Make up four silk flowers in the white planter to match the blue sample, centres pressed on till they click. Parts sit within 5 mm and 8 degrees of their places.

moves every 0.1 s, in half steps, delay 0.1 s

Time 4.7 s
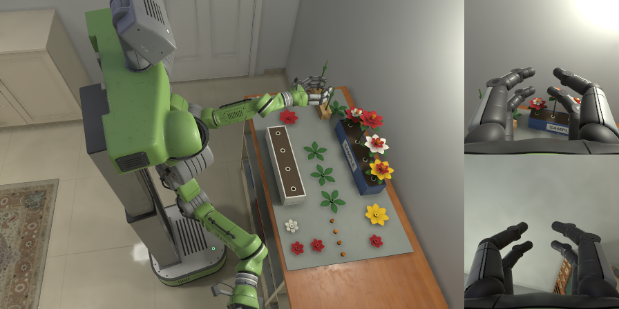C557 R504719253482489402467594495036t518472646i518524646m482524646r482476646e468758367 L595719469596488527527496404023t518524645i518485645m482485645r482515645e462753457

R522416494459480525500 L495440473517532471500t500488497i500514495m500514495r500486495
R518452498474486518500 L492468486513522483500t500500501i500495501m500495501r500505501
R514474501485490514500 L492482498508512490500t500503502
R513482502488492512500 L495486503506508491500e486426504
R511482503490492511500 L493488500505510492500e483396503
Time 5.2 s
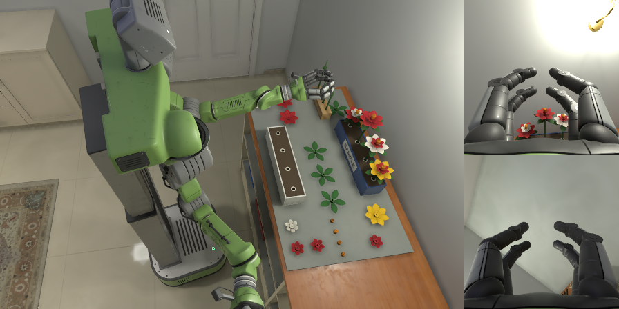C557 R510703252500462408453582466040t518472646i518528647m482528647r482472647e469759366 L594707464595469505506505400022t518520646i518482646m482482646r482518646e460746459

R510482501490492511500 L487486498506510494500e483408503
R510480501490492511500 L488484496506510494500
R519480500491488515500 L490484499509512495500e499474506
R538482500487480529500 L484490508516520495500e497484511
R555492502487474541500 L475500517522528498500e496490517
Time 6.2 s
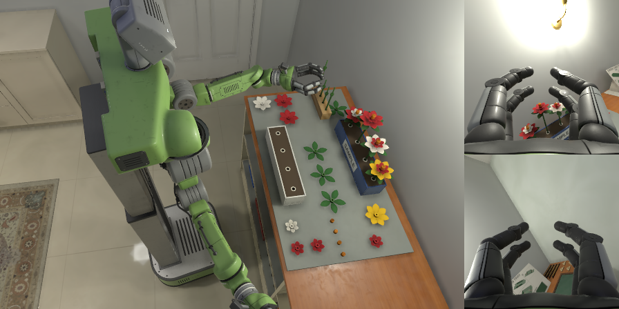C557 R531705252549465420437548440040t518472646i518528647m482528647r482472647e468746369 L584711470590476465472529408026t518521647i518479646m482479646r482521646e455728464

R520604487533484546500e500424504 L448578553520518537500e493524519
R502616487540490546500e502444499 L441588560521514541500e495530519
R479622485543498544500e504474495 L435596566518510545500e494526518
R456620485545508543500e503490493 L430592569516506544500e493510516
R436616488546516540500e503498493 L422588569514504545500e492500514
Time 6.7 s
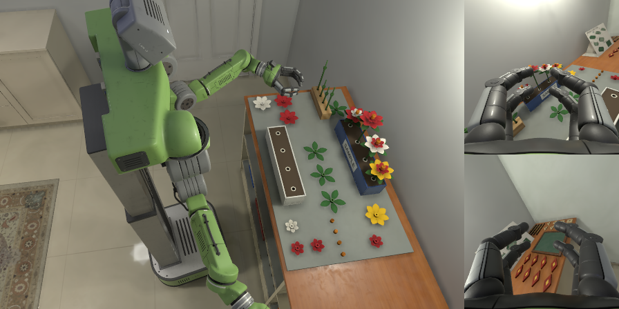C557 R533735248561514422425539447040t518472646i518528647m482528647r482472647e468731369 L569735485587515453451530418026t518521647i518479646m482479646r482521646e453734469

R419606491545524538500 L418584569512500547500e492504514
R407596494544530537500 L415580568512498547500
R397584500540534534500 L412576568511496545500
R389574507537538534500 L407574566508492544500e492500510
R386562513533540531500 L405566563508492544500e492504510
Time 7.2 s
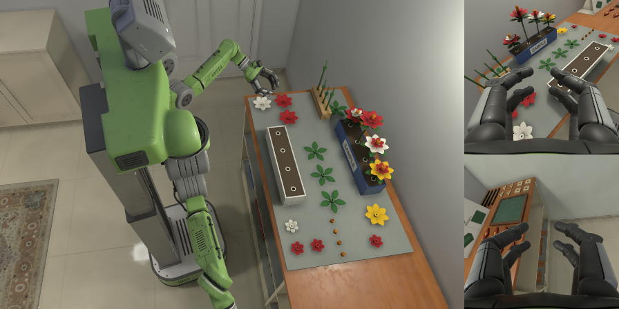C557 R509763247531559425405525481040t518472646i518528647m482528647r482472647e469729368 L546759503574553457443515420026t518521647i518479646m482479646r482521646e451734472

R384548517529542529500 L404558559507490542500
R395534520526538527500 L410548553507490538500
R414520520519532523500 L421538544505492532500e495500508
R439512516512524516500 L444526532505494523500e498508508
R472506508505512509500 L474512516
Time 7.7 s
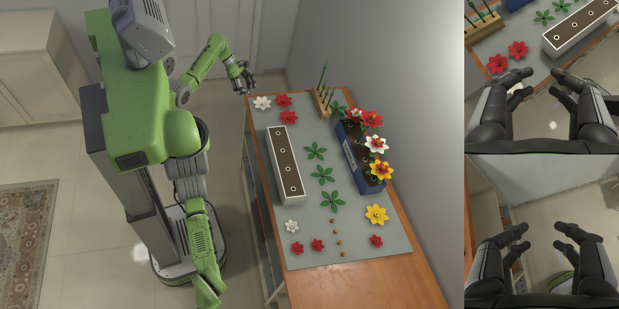C557 R483773252494577437401504514040t518472646i518528647m482528647r482472647e470729367 L524772517556575466447502415026t518521647i518479646m482479646r482521646e448734473

R496500500502504503500
hold
hold
L499498498
hold
B500503497
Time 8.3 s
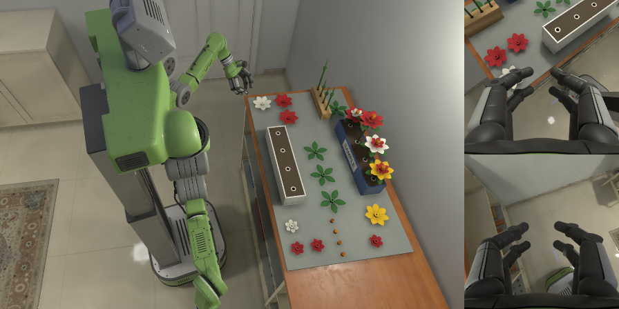C557 R479774253487578439402500520040t518472646i518528647m482528647r482472647e470730366 L521774519553578467448500415026t518521647i518479646m482479646r482521646e448735474

B500509490
B500517482
B500524474
B500531467
B501538460
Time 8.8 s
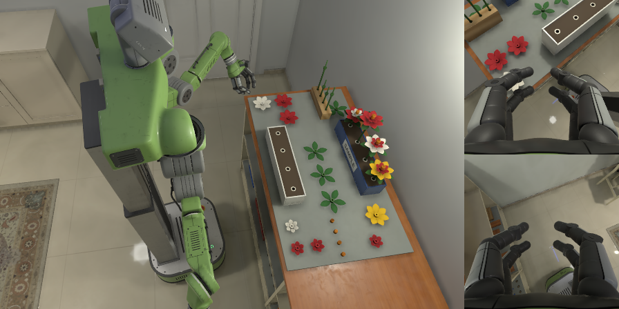C557 R470775256484579440403500525040t518472646i518528647m482528647r482472647e466730371 L525774520552578465444500417026t518521647i518479646m482479646r482521646e449735479

B501544454
B502549448
B502553443
B502557438
B502560434
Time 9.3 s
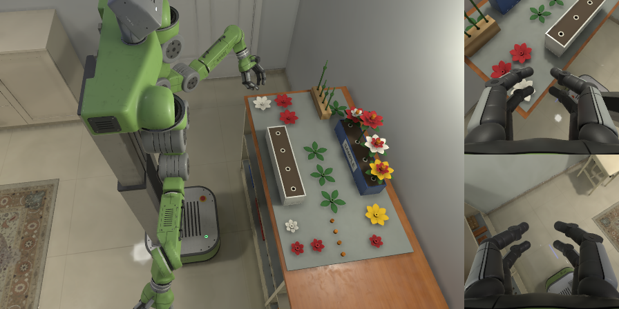C557 R437774276474578444409500541040t518472646i518528647m482528647r482472647e453730389 L537774526545578456430500429026t518521647i518479646m482479646r482521646e456735499

R499498503 B503563431
B503565430
B503567429
B504567428
B504566429
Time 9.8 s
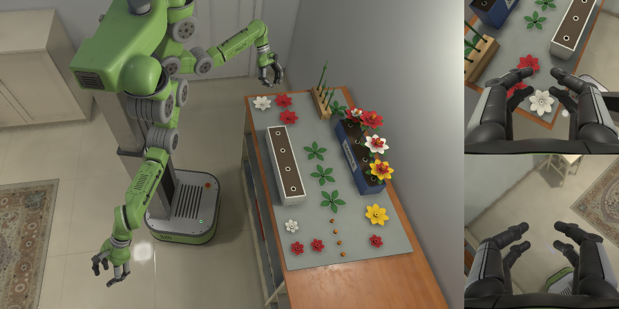C557 R397774313461578452422500563040t518472646i518528647m482528647r482472647e441730418 L557774529532578447414500449026t518521647i518479646m482479646r482521646e472735523

B503564431
B503562433
B503559436
B502555441
B501551446
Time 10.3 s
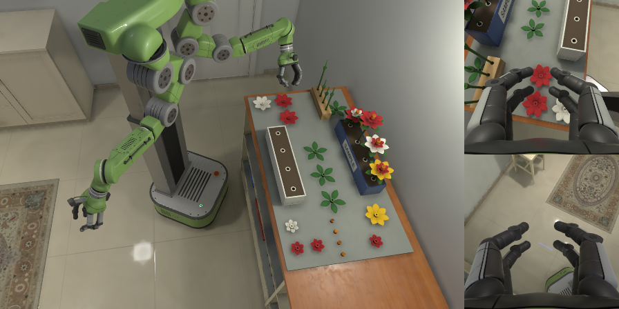C557 R369774359450578463441500581040t518472646i518528647m482528647r482472647e437730449 L578774528518578440404500472026t518521647i518479646m482479646r482521646e494735543

B501546451
B501540456
B501533463
B500527471
B500520479
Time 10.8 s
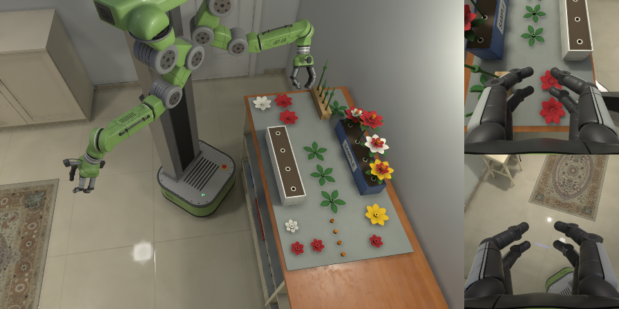C557 R356773395444578472456500590040t518472646i518528647m482528647r482472647e439730470 L591774524507578438401500489026t518521647i518479646m482479646r482521646e511735554

B500513486
hold
hold
hold
hold
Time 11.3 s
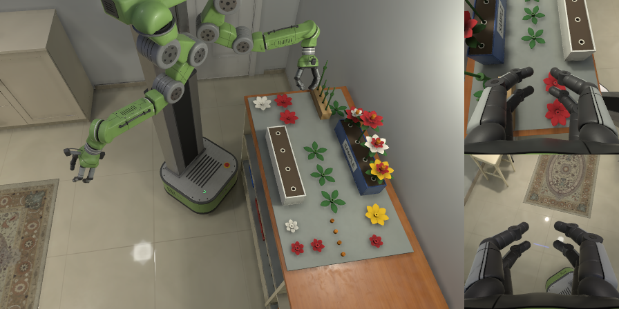C557 R354774403443578475460500592040t518472646i518528647m482528647r482472647e440730476 L595774523504578438400500494026t518521647i518479646m482479646r482521646e515735556

hold
hold
L503502524500494500500
L507506545501488502500
L510508566503482501500
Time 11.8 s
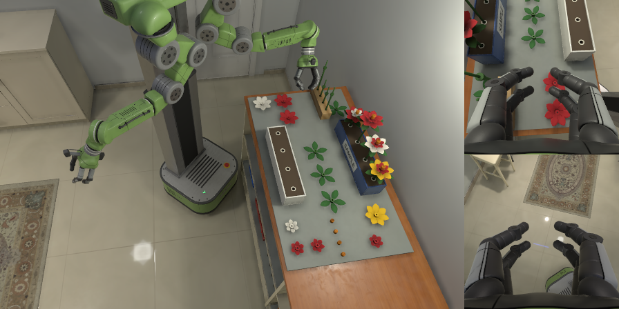C557 R354774403443578475460500592040t518472646i518528647m482528647r482472647e440730476 L595774524505578438400500492026t518521647i518479646m482479646r482521646e515735556

L515508578503478501500
L518508587503476501500
L524508593504476500500
L531508593506474501500
L537506590506472501500
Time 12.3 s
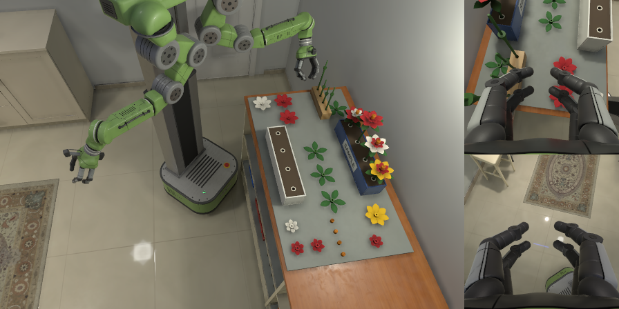C557 R353774403443578475460500592040t518472646i518528647m482528647r482472647e440730476 L600777545516579441404500473026t518521647i518479646m482479646r482521646e516735560

L545504585506472501500
L552500574504476500500
L560496541503482501500
L561496507503486501500
L547496481
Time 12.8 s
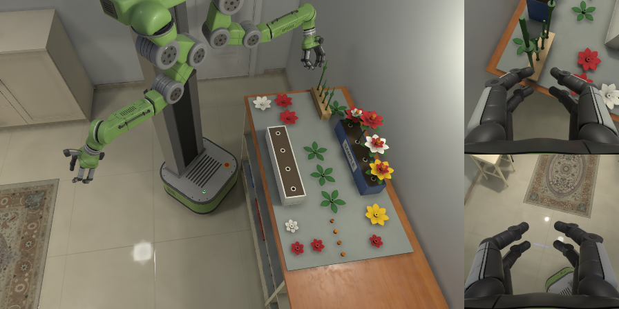C557 R354774403443578475460500592040t518472646i518528647m482528647r482472647e440730476 L613778565527581448412499453026t518521647i518479646m482479646r482521646e525733567

L529496471503496498500
L511498477
hold
hold
hold
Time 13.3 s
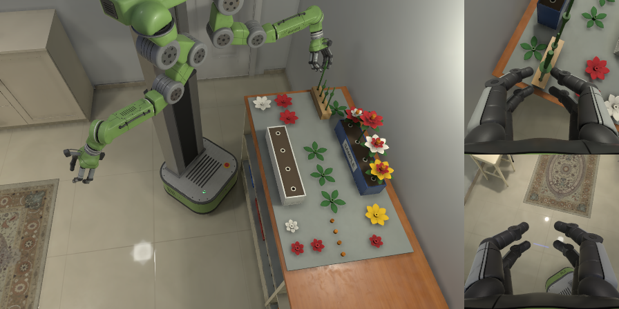C557 R354774403443578475460500592040t518472646i518528647m482528647r482472647e440730476 L620778560529582451414500449026t518521647i518479646m482479646r482521646e529733566

hold
hold
L498498497t500495500i500504501m500504501r500496501
L497498495
L497498495t500495500i500505500m500505500r500495500
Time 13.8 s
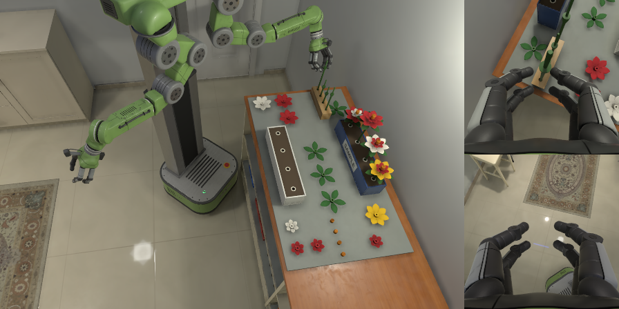C557 R354774403443578475460500592040t518472646i518528647m482528647r482472647e440730476 L620777560529582451414500449024t518520647i518480646m482480646r482520647e529733566

L497498495t500495500i500506500m500506500r500494500
L500498496t500495500i500506500m500506500r500494500
L500498496t500495500i500506500m500506500r500494500
Lt500495500i500506500m500506500r500494500
Lt500500499i500501499m500506499r500494499
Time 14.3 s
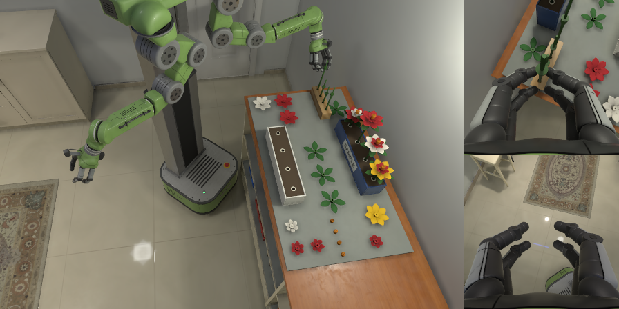C557 R354774403443578475460500592040t518472646i518528647m482528647r482472647e440730476 L620777559529582451414500449009t518512647i518487647m482488647r482512647e529733565

Lt500500499m500506499r500494499
Lt500495498i500507497m500504498r500496498
Lt500491497i500512496m500507496r500493496
Lt500488496i500516494m500511494r500489494
Li500516494m500511495r500489495
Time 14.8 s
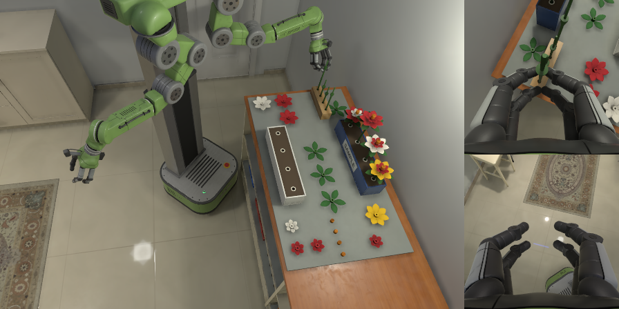C557 R354774403443578475460500592040t518472646i518528647m482528647r482472647e440730476 L620777559529582451414500449006t518510647i518489647m482494646r482506646e529733565

L500498500
L501494506
L504490510
L502478508
L499464503
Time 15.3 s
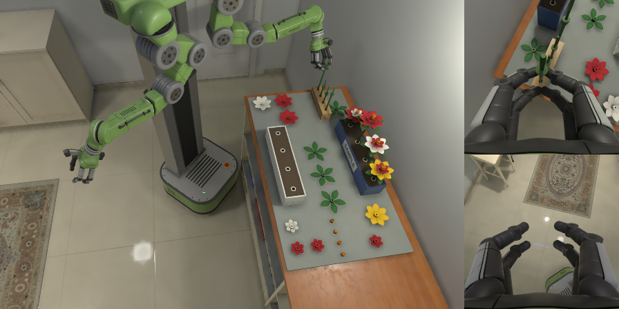C557 R354774403443578475460500592040t518472646i518528647m482528647r482472647e440730476 L621776560529582451414500449005t518510647i518489647m482494645r482506645e530732566

L498442501
L494426499498502501500e507476503
L477422486498512501500
L462430469500522500500
L455452441500526500500e485488483
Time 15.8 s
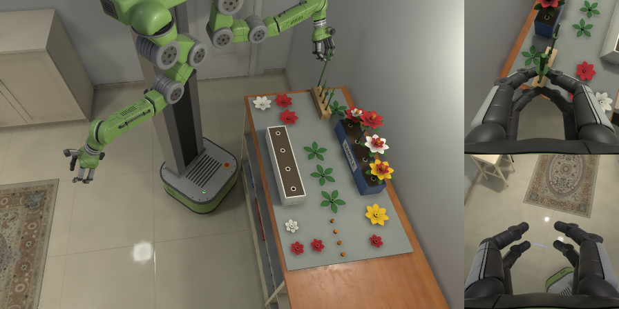C557 R354774403443578475460500592040t518472646i518528647m482528647r482472647e440730476 L618759558527582449411500454005t518510647i518489647m482494645r482506645e531727566

Re500504500 L453474419498526501500e483512475
L454486409498524501500e479516473
Re500498500 L454490406498522501500e479516473
Re500498500 L453492404499520503500e479518473
L452492407499520503500e478510476
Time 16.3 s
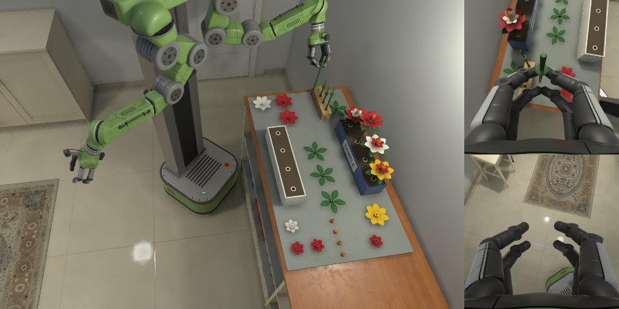C557 R354774403443578475460500592040t518472646i518528647m482528647r482472647e440730476 L606753536516582445404501473005t518510647i518489647m482494645r482506645e525728560

L452492407498520501500e478504476
Re500498500 L454494406498520501500e484514477
L454496406498520501500e487516480
L452498407498520501500e486510481
L452500407498518501500e486506481
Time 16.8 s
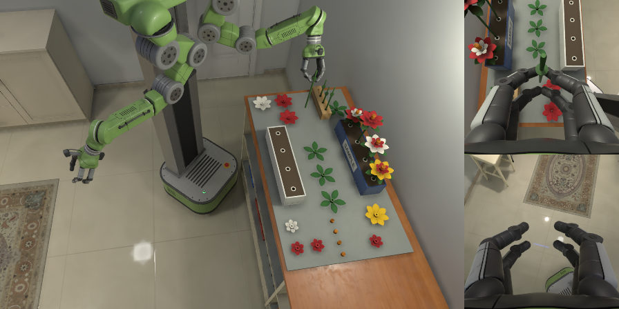C557 R354774403443578475460500592040t518472646i518528647m482528647r482472647e440730476 L594752512506582443401500490005t518510647i518489647m482494645r482506645e520732553

Re500500500 L452500407498518501500e490508480
L452504407498518501500
L454504409498518501500
L452506410498518501500
L454504409498516501500
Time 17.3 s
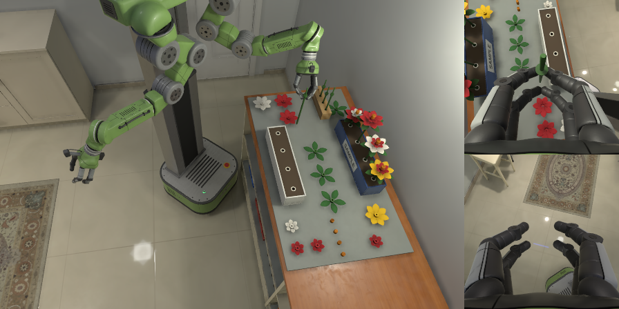C557 R354774403443578475460500592040t518472646i518528647m482528647r482472647e440730476 L581753487496582443400500506005t518510647i518489647m482494645r482506645e518733548

L454504409498516501500
L455504411499518498500
L456506417499516498500
L461506425498514501500
L471512445498510501500
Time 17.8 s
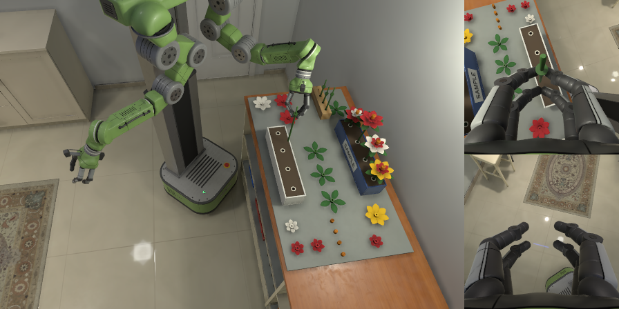C557 R354774403443578475460500592040t518472646i518528647m482528647r482472647e440730476 L569754463488582444402500521005t518510647i518489647m482494645r482506645e519733540

L482514467497506499500
L490510487
hold
L499500503
hold
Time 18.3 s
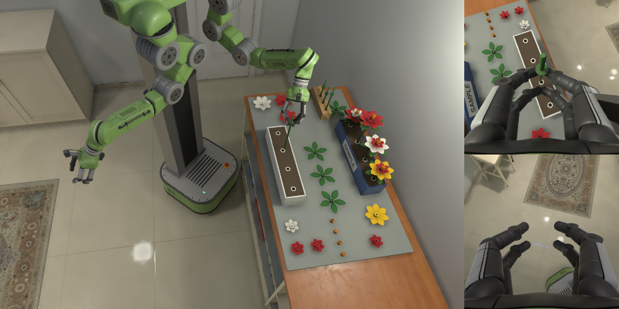C557 R354774403443578475460500592040t518472646i518528647m482528647r482472647e440730476 L566757456486582444403500525005t518510647i518489647m482494645r482506645e519734537

L498500501
L494502501
L490506504
L491508505
L495508503
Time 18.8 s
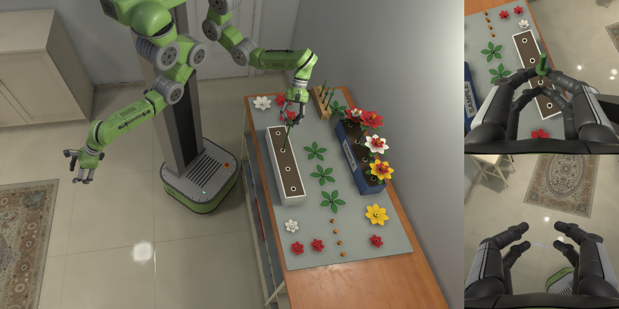C557 R354774403443578475460500592040t518472646i518528647m482528647r482472647e440730476 L565758456486582444403500525005t518510647i518489647m482494645r482506645e519735537

L499510503
L501514502
L502520503
L500526504
L500534504
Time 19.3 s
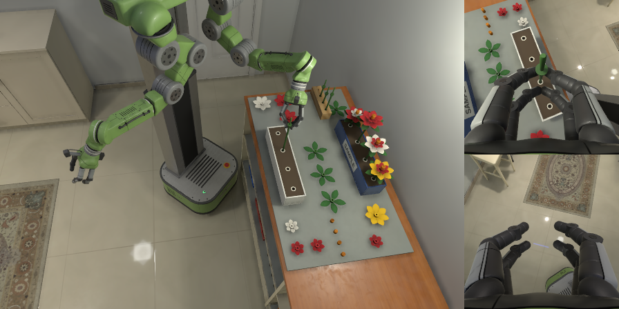C557 R354774403443578475460500592040t518472646i518528647m482528647r482472647e440730476 L565762457486582444403500525005t518510647i518489647m482494645r482506645e518736538

L500540504
L502540503
L502536503
L500528504
L500520504
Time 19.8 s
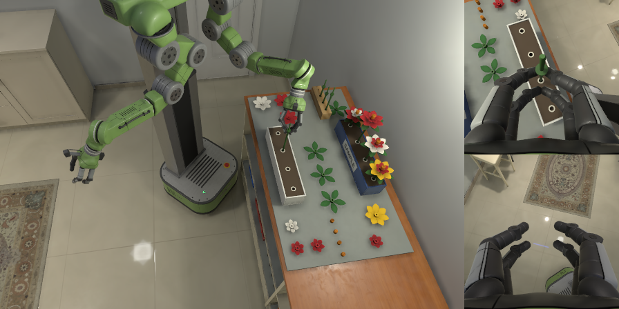C557 R354774403443578475460500592040t518472646i518528647m482528647r482472647e440730476 L565772457485582444403500525005t518510647i518489647m482494645r482506645e517740539

L499510503
hold
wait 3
L499498503
L498498504
hold
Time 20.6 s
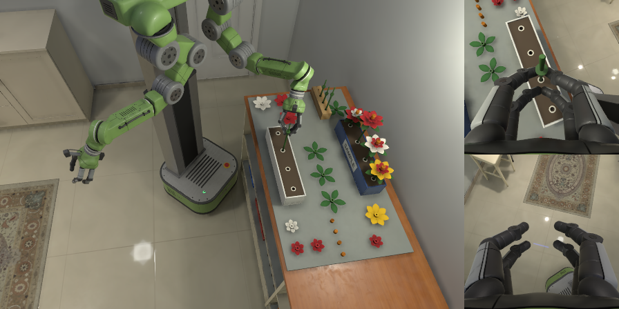C557 R354774403443578475460500592040t518472646i518528647m482528647r482472647e440730476 L565774457486582444403500525005t518510647i518489647m482494645r482506645e516741540

L499498503
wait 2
Lt500495498i500508497m500505498r500495498
Lt500501500i500501500m500501500r500499500
Li500499500m500499500r500501500
Lt500501500i500498500m500498500r500502500
Lt500501499i500498499m500498499r500502499
Lt500503500i500498500m500497500r500503500
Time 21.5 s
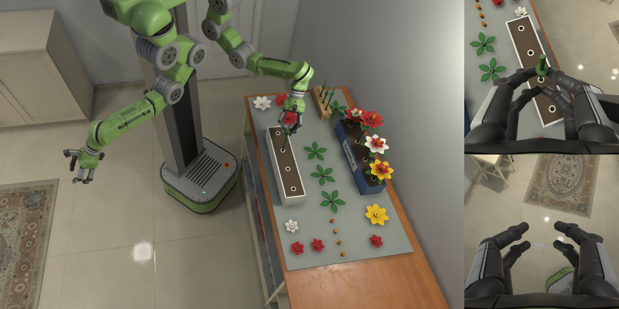C557 R354774403443578475460500592040t518472646i518528647m482528647r482472647e440730476 L565774457486582444403500525009t518512647i518487648m482493646r482508646e516741540

Lt500508499i500493499m500490500r500509500
Lt500508500i500492500m500489501r500511501
Li500494500m500490501r500510501
Li500497500
hold
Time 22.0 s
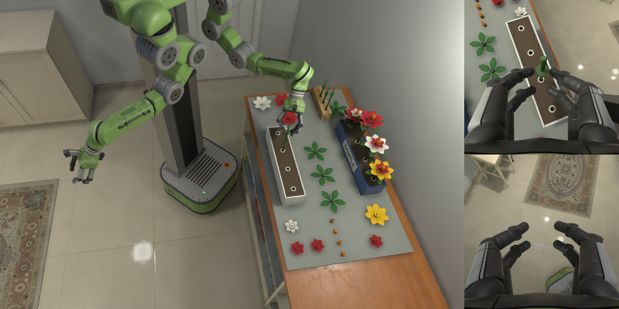C557 R354774403443578475460500592040t518472646i518528647m482528647r482472647e440730476 L565774457486582444403500525025t518520647i518480647m482482646r482518646e516741540

hold
L500500512
L506500529
L518504548500498500500
L531510563500492500500
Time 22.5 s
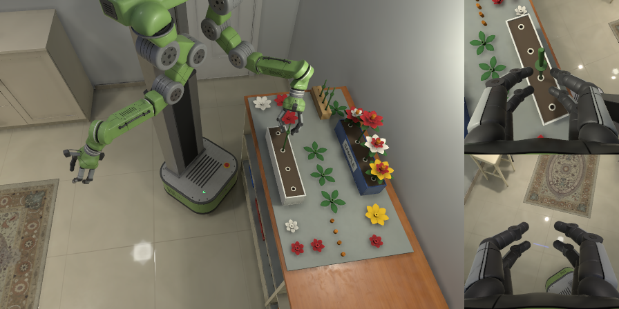C557 R354774403443578475460500592040t518472646i518528647m482528647r482472647e440730476 L566774459486582444403500525026t518521647i518479647m482479647r482520647e515741541

L546518571500484500500
Re500498500 L555522574500478500500e496516521
L557524578500476500500
L555524581502476499500
L552522585502476499500
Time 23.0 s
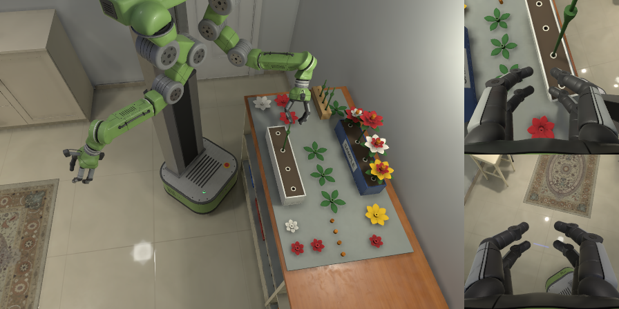C557 R354774403443578475460500592040t518472646i518528647m482528647r482472647e440730476 L578779478494581442401500510026t518521647i518479647m482479647r482521647e514744547

L547518588500474500500
L544516590500474500500
L539514591502474499500
L539512591502476499500
L538512592502476499500
